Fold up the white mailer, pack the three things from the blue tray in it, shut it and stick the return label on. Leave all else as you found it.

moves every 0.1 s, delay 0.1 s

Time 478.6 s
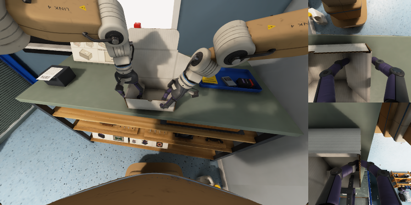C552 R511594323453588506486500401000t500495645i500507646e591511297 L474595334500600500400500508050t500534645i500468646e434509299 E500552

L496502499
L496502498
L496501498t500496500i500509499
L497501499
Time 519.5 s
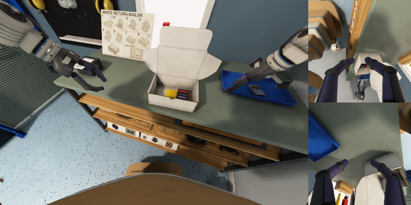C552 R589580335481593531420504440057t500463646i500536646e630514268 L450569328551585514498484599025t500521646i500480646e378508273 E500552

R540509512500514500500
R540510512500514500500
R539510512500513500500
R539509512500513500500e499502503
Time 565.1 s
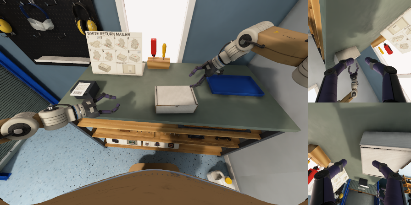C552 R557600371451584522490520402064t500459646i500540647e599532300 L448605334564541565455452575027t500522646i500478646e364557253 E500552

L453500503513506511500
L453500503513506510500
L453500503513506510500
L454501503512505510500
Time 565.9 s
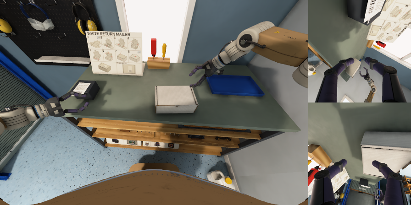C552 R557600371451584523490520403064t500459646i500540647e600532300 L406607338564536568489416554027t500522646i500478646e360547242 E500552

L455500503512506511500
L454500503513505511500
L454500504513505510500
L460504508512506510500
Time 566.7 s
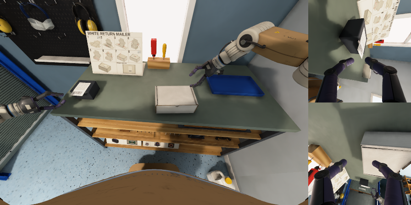C552 R557600371451584523490520403064t500459646i500540647e601532300 L372611345566531569521405523027t500522646i500478646e365559254 E500552

hold
hold
hold
hold
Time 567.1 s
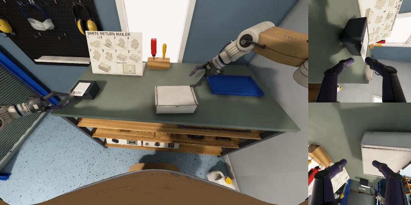C552 R557600371451584523490520403064t500459646i500540647e601532299 L375614347566531569521405522027t500522646i500478646e366561256 E500552

hold
L502498499
R501500499 L504497499
hold
R501499498
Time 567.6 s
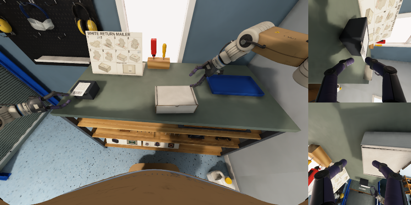C552 R557600371451584523490520403064t500459646i500540647e600532300 L375614347565531569521405522027t500522646i500478646e366561256 E500552

hold
hold
L508499505
L516499512
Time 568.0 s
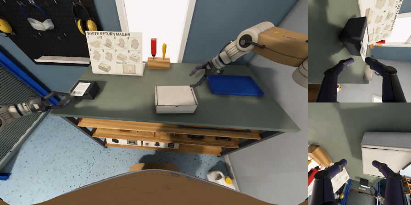C552 R557600371451584523490520403064t500459646i500540647e600532300 L376614348565531569521405523027t500522646i500478646e366561255 E500552

L519499515
L517498514
L510498508
hold
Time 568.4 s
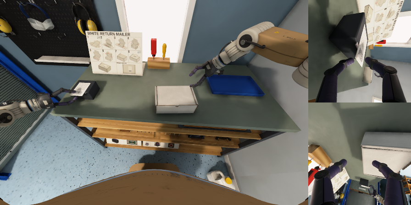C552 R557600371451584523490520403064t500459646i500540647e600532300 L382614354566531569521405522027t500522646i500478646e368561259 E500552

hold
L501498498
Lt500495500i500504501
hold
Lt500495500i500504500
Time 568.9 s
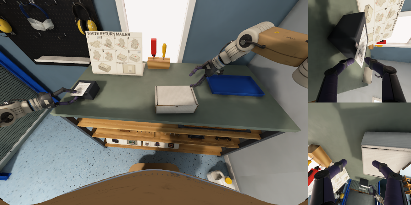C552 R557600371451584523490520403064t500459646i500540647e600532300 L383614354565531569521405523023t500519646i500480647e368562259 E500552

Lt500495500i500506500
Lt500495500i500506500
Lt500495500
Lt500495500i500506500
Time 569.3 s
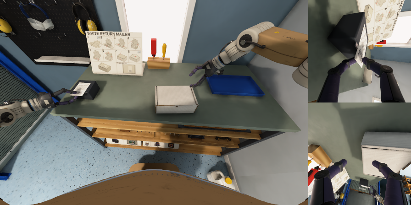C552 R557600371451584523490520403064t500459646i500540647e600532300 L383614354565531569521405523010t500513646i500486647e368562259 E500552

Lt500495500i500506500
Lt500495500i500506500
Lt500495500i500506500
Lt500496498i500506497
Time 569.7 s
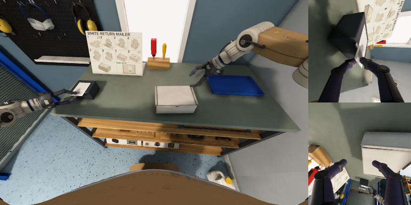C552 R557600371451584523490520403064t500459646i500540647e600532300 L383614354565531569521405523000t500508646i500492647e368562259 E500552

Lt500487493i500520489
L501497498t500478486i500533478
L501493493t500475483i500537473
L500487487t500475484
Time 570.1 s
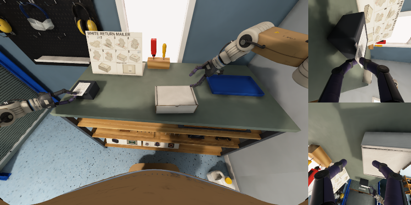C552 R557600371451584523490520403064t500459646i500540647e600532299 L383614354565531569521405522000t500506645i500494646e368561259 E500552

L499479483i500535475
L501473483500501500500
L510470485
L522470488499500500500
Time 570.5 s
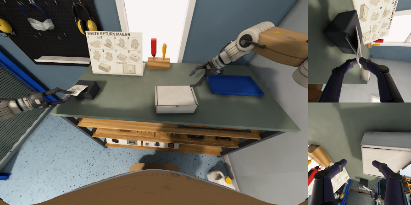C552 R557600371451584523490520403064t500459646i500540647e601532300 L383605348565531569521405523000t500505645i500495646e363554252 E500552

L537475492498500500500
L547481496498500500500
L552484498498500500500
L552484498497500500500
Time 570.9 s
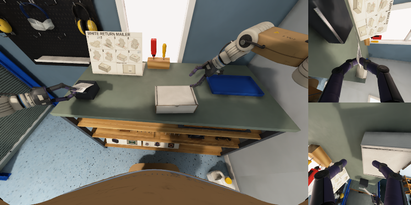C552 R557600371451584523490520403064t500459646i500540647e600532300 L399596346565533569521406525000t500505645i500495646e360546244 E500552

L553484498497500500500
L553485498497499500500
L552489498e503503516
L553492498498500500500
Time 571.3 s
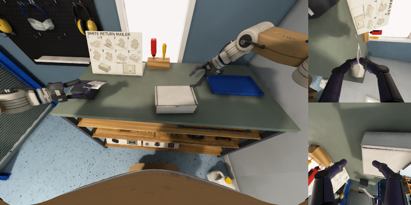C552 R557600371451584523490520403064t500459646i500540647e600532300 L422590345564536568521407530000t500505645i500495646e360545245 E500552

L554494499497500500500
L554498499497499500500
L554498498498499501500
L553498498498499501500
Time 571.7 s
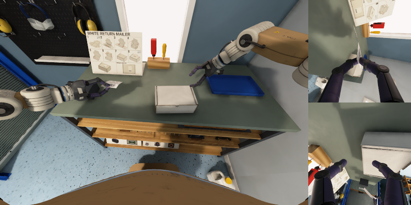C552 R557600371451584523490520403064t500459646i500540647e600532300 L445589345563539567521408534000t500505645i500495645e363549256 E500552

L554498498497499500500
L555499498497499500500
L554499498498499500500e532509542
L553498499498499500500
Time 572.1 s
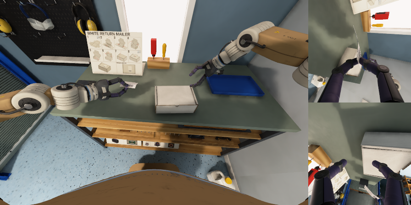C552 R557600371451584523490520403064t500459646i500540647e600532300 L469589345562541566520410537000t500505645i500495645e372555272 E500552

L552498499497499500500
L553499498497499500500
L554498498498499500500
L553498498498499501500
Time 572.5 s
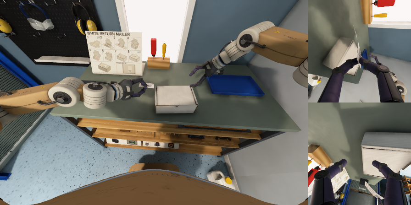C552 R557600371451584523490520403064t500459646i500540647e600532299 L492589345562544565520411541000t500505645i500495645e389558289 E500552

L552499498497499501500
L552499498
L553498498498499500500
L552498498497499500500
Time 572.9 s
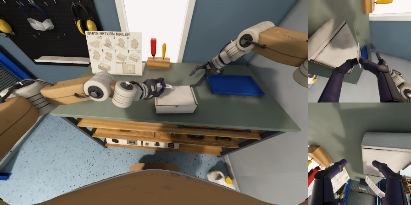C552 R557600371451584523490520403064t500459646i500540647e600532299 L516589345561547564520413544000t500505645i500495645e412559299 E500552

L544498498
L536498498499499500500
L519499498
hold
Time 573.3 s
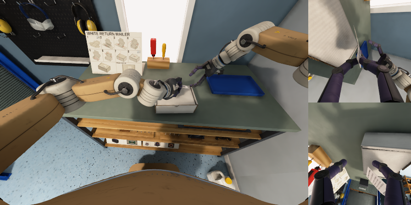C552 R557600371451584523490520403064t500459646i500540647e599532299 L534589345560549564519414547000t500505645i500495645e432559302 E500552

hold
L498498499
L499500499
L499507499
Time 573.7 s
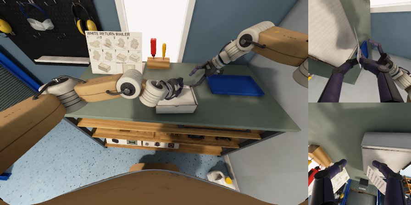C552 R557600371451584523490520403064t500459646i500540647e600532299 L535589345560549564519414547000t500505645i500495645e434559302 E500552

L498515499499500500500
L498518499499500499500
R496498498 L499518498
R485499498 L499519498
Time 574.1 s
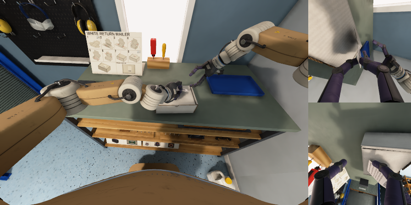C552 R557600371451584523490520403064t500459646i500540647e600532299 L534596345560549563519415548000t500505645i500495645e433561302 E500552

R473500499 L498517498
R464502499 L498509499
R460503499501499499500 L499502499
R471509499 L499499498
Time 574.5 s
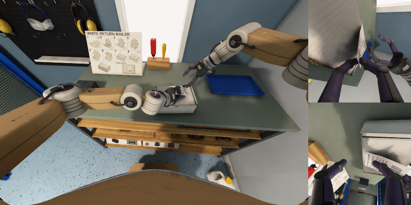C552 R544601371451584523490520403064t500459646i500540647e595533301 L534602345560549563519414548000t500505645i500495645e433564301 E500552

R486514498
R495515498
R499512498
R500506498
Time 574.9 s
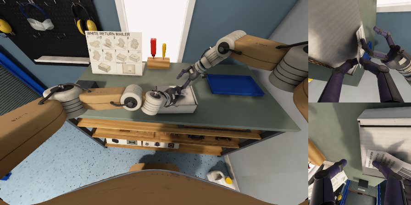C552 R538607372451584523491521403064t500459646i500540646e590536303 L534603344560549563519414548000t500505645i500495646e433564301 E500552

hold
hold
Lt500481489i500527483
Ri500502501 Lt500493497i500510496
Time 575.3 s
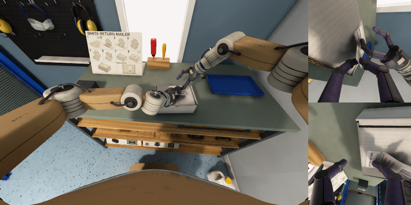C552 R539607372451584522491520403063t500459646i500539646e590537303 L534603345560549563519414548000t500505645i500495646e433564301 E500552

Lt500501500i500499500
Lt500503500i500497500
Lt500505500i500495500
Ri500502502 Lt500515500i500485500
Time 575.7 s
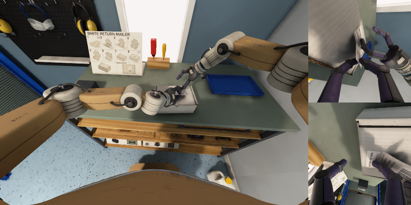C552 R539607372451584522491520403063t500459646i500539646e590537304 L534602345560549563519414548000t500507645i500492646e433564301 E500552

Ri500503502 Li500483500
Lt500509501i500484500
Lt500503501i500489500
hold
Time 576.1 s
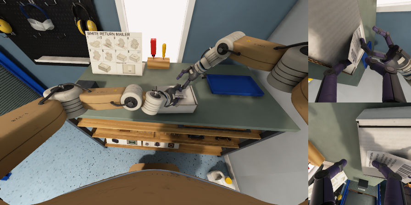C552 R539607372451584522491520403063t500459646i500539646e589537304 L535602345560549563519414548029t500521646i500476646e433564301 E500552

Li500498500
Ri500504501 Li500501500
Li500503500
Li500504501
